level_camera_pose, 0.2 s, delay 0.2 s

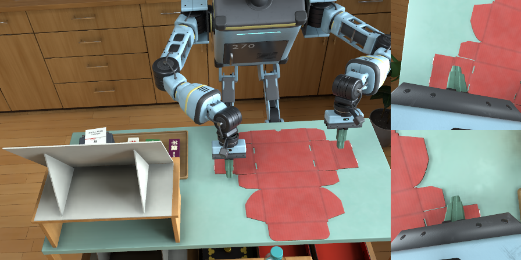R 47 1157 907, 0 95 -31, -100 0 -1, 0. L 422 1086 958, 0 96 -30, -100 0 -2, 0. Base. Camera 1184, -4 72 70, 100 6 0
R512789477500595469400500499000 L606772489500596470400500498000 B500500500

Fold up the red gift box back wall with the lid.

R512789477500595468400500499000 L609786478501595469400500499001
